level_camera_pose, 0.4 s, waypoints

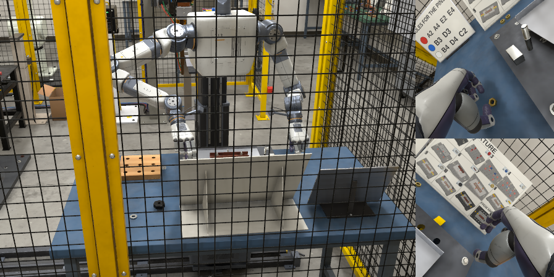R -73 789 1538, 9 97 -24, 31 -26 -92, 43, tips 15 18 124, 24 75 125, 6 76 126, -10 40 66, -21 39 60. L 368 880 1746, 0 100 0, -13 0 99, 14, tips 17 -27 106, 17 -67 108, 6 -43 74, -10 -41 66, -22 -40 59. Base. Camera 910, 0 42 91, 100 0 0
R482697634509597476531474408043t500500500i500500500m500500500r500500500l500500500 L592720687500600500487500599014t500500500i500500500m500500500r500500500l500500500 B500500500

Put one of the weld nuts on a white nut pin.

R482697634509597476530474408043 L592729686500600500487500599014l500500499
